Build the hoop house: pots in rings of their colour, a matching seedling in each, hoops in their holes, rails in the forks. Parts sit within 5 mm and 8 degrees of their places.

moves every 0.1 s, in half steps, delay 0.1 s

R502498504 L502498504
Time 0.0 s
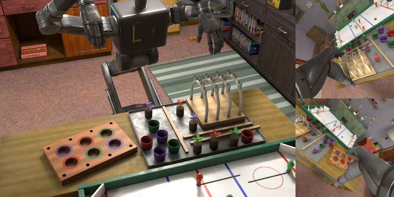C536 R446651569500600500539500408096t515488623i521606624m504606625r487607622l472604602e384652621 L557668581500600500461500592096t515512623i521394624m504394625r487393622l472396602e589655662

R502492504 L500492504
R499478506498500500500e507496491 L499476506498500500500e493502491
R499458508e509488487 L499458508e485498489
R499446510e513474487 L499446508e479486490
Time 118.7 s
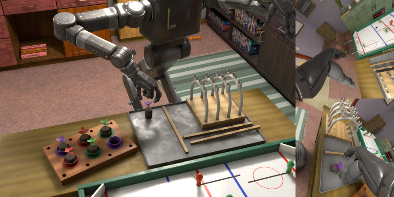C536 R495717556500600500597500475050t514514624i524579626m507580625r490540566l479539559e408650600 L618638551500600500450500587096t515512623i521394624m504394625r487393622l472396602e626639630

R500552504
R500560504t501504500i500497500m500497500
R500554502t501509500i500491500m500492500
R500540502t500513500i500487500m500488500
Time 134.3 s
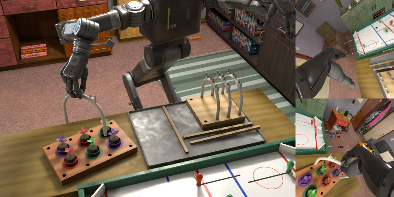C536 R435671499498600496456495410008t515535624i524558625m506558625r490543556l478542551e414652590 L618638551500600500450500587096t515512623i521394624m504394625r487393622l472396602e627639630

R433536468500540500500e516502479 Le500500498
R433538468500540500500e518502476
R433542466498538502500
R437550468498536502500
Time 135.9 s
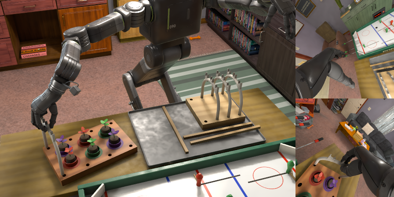C536 R407694484496600497416495447008t515535624i523558625m506558625r490543556l478542551e424656578 L618638551500600501450500587096t515512623i521394624m504394625r487393622l472396602e627639630

R502508502
R502508504
R502506504
hold
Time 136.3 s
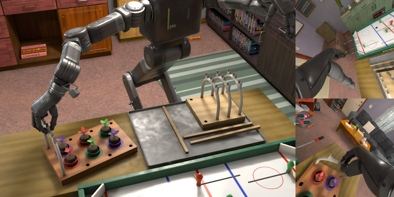C536 R407697484497600498415497447008t515535624i523558625m506558625r490543556l478542551e424656578 L618638551500600501450500587096t515512623i521394624m504394625r487393622l472396602e627639630

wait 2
Rt500506498i500498499m500497499
R502496502t501500500i500499500m500499500
Rt500499500i500501500m500501500
R502494502t500499500i500502500m500502500
R502490504498500502500t500498500i500503500m500503500
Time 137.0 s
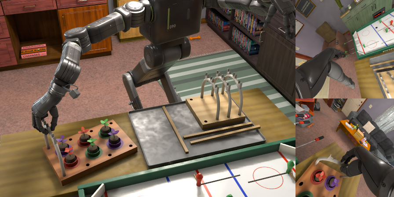C536 R407697484497600498415497447010t515533625i524559625m506559625r490543556l478542551e424656578 L618638551500600501450500587096t515512623i521394624m504394625r487393622l472396602e627639630

R502486504498500504500t500502500i500497500m500499500r500497510l501497509
R500488504498500504500t500501500m500499500
Ri500495500m500499500
Ri500495500m500501500l500500502
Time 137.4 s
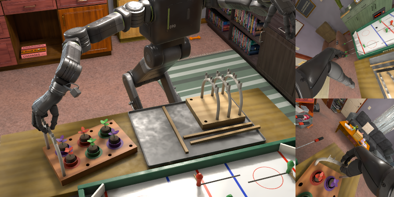C536 R407695484495600497415495447010t515534625i524558625m506559625r490540563l479539557e424656578 L618638551500600500450500587096t515512623i521394624m504394625r487393622l472396602e627639630

Ri500495500
Rt500501500i500497500m500499500
Rt501510497i499498498m500496498l500500499
Rt502518494i498495497m500492497r500500497l501500497
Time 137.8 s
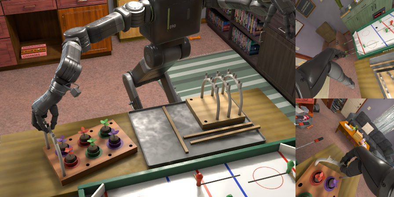C536 R407695484495600497415494447009t514533625i524554626m506560625r490540566l479539560e424656578 L618638551500600500450500587096t515512623i521394624m504394625r487393622l472396602e627639630

Rt503522492i498492496m500491496
Rt502518493i498489496r500500497
R502496504r500500497l501500497
Rm499493497
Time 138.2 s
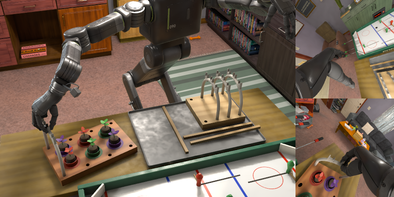C536 R407695484495600497415494447003t515537624i524556625m507556624r490540563l479539557e424656578 L618638551500600501450500587096t515512623i521394624m504394625r487393622l472396602e627639630

Rr500500497
R500504504r500500497l500500498
R500510504
R500516504
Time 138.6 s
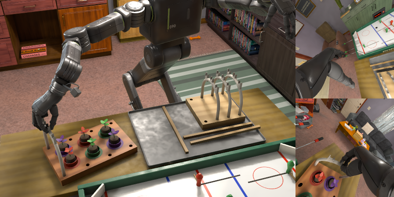C536 R407696484495600497415494447003t515537624i524555625m506556624r490540560l479539554e424656578 L618638551500600500450500587096t515512623i521394624m504394625r487393622l472396602e627639630

R500518502r500501498l500501498
R500520502500502500500
R502518502
R502512502t502517494r499501499l500501499
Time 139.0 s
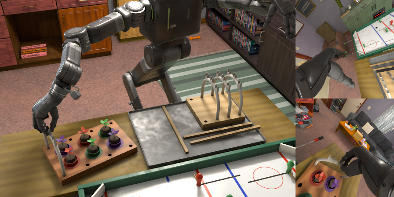C536 R407699484495600496415494448003t515537624i524555625m506556624r491540557l479540552e424657578 L618638551500600500450500587096t515512623i521394624m504394625r487393622l472396602e626639630

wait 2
Rr500502500l500501500
hold
R502506502
R500510500
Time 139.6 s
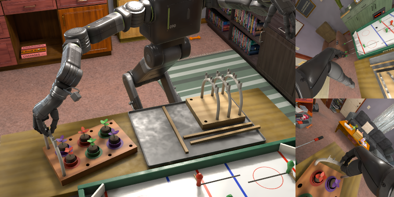C536 R407700484495600496415494448003t515537624i524555625m506556624r490542556l478541551e424657578 L618638551500600500450500587096t515512623i521394624m504394625r487393622l472396602e626639630

R500512500
hold
R502512500
hold
hold
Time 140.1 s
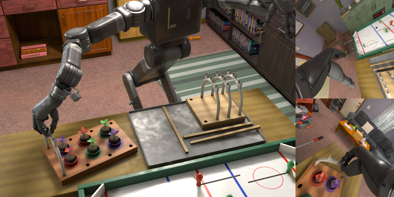C536 R407700484495600496415494448003t514537624i524555625m506556624r490543557l478542551e424657578 L618638551500600500450500587096t515512623i521394624m504394625r487393622l472396602e626639629

R502504500t502513496i498492497m500495498r500501499
R502498500t501504499i499497499m500498499r500500499
R502496500t500499500i500501500m500501500r500499500
Rt500499500i500502500r500499500
Rt500499500i500502500m500502500
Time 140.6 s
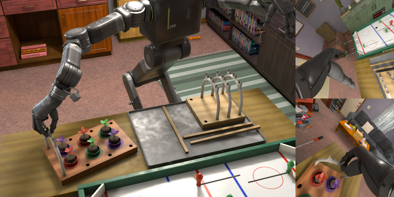C536 R407700484495600497415494448005t514536624i524555625m506556624r490543556l478542551e424657578 L618638551500600501450500587096t515512623i521394624m504394625r487393622l472396602e626639629

R502494504t500498500i500502500m500503500
R502478504t501494500i500507500m500507500r500500502l500499501
R502458504500498500500t501493500i500508500m500507501r500499504l500500503
R513430509500492500500t501495500m500505501l500499504
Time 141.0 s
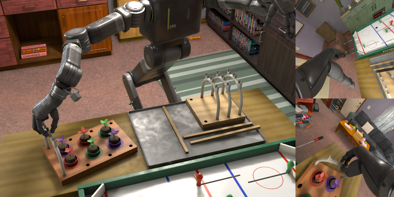C536 R407698484495600497415494448011t514533624i524559625m506560624r490542557l478542551e424657578 L618638551500600500450500587096t515512623i521394624m504394625r487393622l472396602e627639630

R527416516500486500500t500498500r500499506l501497504
R546424526498476500500t500499500i499502500m500502500l501498505
R563452536500468500500r500499504
R573474541500462500500m500501500r500500502
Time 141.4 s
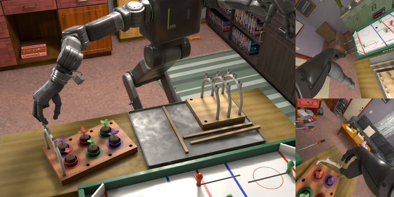C536 R412684486496600496420494440022t515528624i524565625m506565625r490541563l479539556e422654580 L618638551500600500450500587096t515512623i521394624m504394625r487393622l472396602e627639630

R575490541500460500500r500500502l500500502
R575496541500460498500
R575500541502462498500
R575498539502462500500
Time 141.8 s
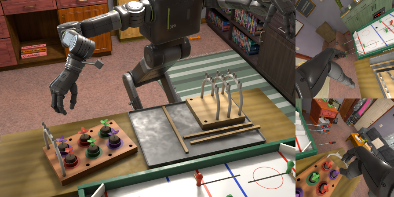C536 R427681494497600495439494421023t515528624i523566625m506566625r490540566l479539559e415653588 L618638551500600501450500587096t515512623i521394624m504394625r487393622l472396602e627639630

R575500539500462500500
R575500539500460498500
R575498541500460498500
R575498541500462500500
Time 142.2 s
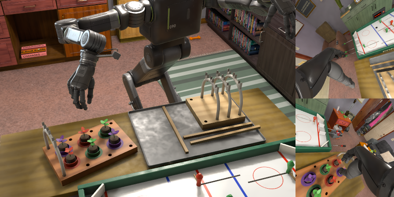C536 R442682501498600494463494407023t515528624i523566625m506566625r490540566l478539560e411652593 L618638551500600501450500587096t515512623i521394624m504394625r487393622l472396602e627639630

R575498541500462500500
R575498539500460498500
R573498539500460498500
R573500541500462500500
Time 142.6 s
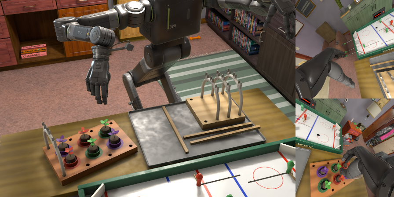C536 R458682509500600494490494401023t515528624i523566625m506566625r490540566l478539560e410651596 L618638551500600501450500587096t515512623i521394624m504394625r487393622l472396602e626639630

R575498541500462500500
R575498541500462500500
R575498539500460500500
R575498539502460500500
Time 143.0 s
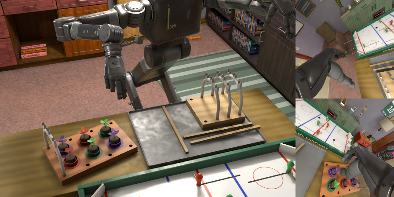C536 R473682517501600494518494402023t515528624i523566625m506566625r490540566l478539560e410651595 L618638551500600501450500587096t515512623i521394624m504394625r487393622l472396602e626639630

R575498539502460498500
R575500541500462498500
R573500541500462500500
R575498541500462500500
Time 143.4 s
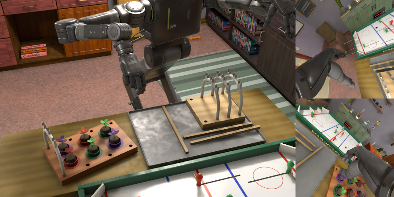C536 R488682524503600495544494410023t515528624i523566625m506566625r490540566l478539560e412652592 L618638551500600501450500587096t515512623i521394624m504394625r487393622l472396602e626639630

R575498539500462500500
R575498539500462500500
R573498539500462500500
R575498541500460498500e527494468
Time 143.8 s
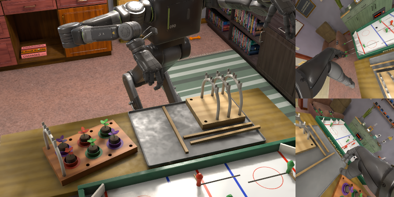C536 R503683532504600496567494426023t515528624i523566625m506566625r490540566l478539560e417654586 L618638551500600500450500587096t515512623i521394624m504394625r487393622l472396602e626639630

R575498541500460498500e531490467
R575498539498462500500e535496463
R573502539500462500500
R573498539500462500500
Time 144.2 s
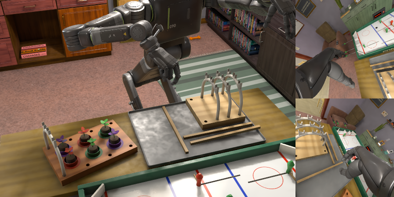C536 R519683540505600497585494447023t515528624i523566625m506566625r490540566l478539560e424654578 L618638551500600501450500587096t515512623i521394624m504394625r487393622l472396602e626639630

R575498539500462500500
R575498541500462500500
R575498541500460498500
R573498541500462498500
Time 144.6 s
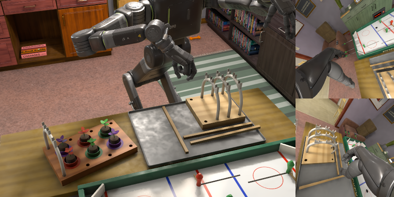C536 R534683547505600498596495472023t515528624i523566625m506566625r490540566l478539560e435656569 L618638551500600500450500587096t515512623i521394624m504394625r487393622l472396602e626639629

R575500539500462500500
R575500539500462500500e571502466
R575502539500462500500
R571508539500462498500
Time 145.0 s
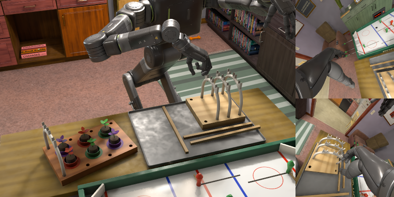C536 R549684555505600500600495500023t515528624i523566625m506566625r490540566l478539560e449657562 L618638551500600501450500587096t515512623i521394624m504394625r487393622l472396602e626639629

R565518536500466498500
R548526526500476500500
R530528519498484500500
R513520509
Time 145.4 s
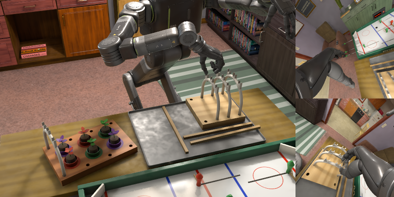C536 R562687561506600502597494523023t515528624i523566625m506566625r490540566l478539560e462660558 L618638551500600500450500587096t515512623i521394624m504394625r487393622l472396602e626639629

hold
hold
hold
hold
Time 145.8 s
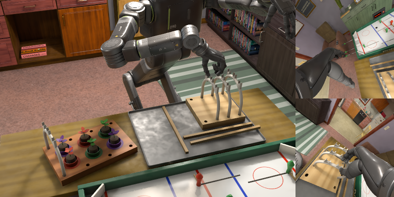C536 R564690562506600501596494526023t515528624i523566625m506566625r490540566l478539560e464661558 L618638551500600500450500587096t515512623i521394624m504394625r487393622l472396602e626639629

R500510504
R500522502500498500500
R500534502
R500540502t500502500i500497500m500498500
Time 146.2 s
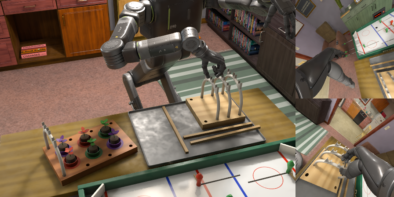C536 R564693562506600501596494527023t515528624i523566625m506566625r490540566l478539560e463662558 L618638551500600500450500587096t515512623i521394624m504394625r487393622l472396602e626639629

R500536504t500504500i500495500m500496500
R500526502i500495500m500496500
R502512502t500504500i500495500m500496500
Rt500503500i500495500m500496500
